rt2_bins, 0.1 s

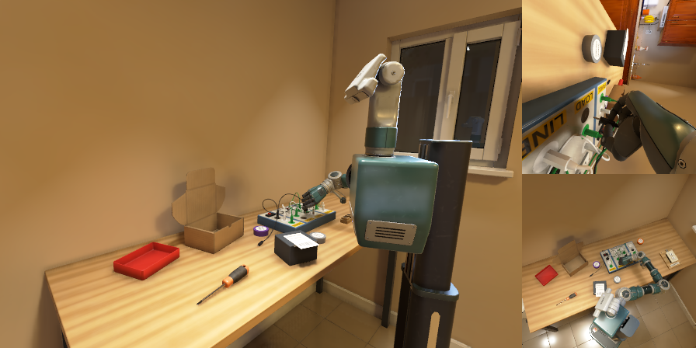R 291 -488 94, 78 -6 -62, 8 100 0, 1, tips 18 35 106, 18 58 107, 6 45 62, -10 43 56, -22 42 51. Base. Camera 170 723 453, 26 -95 -16, -96 -27 2

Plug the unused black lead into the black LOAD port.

0 128 128 127 128 124 128 255 128 128 128 128 128 128 128 128 128 128 128 128 128 128 128 128 128 128
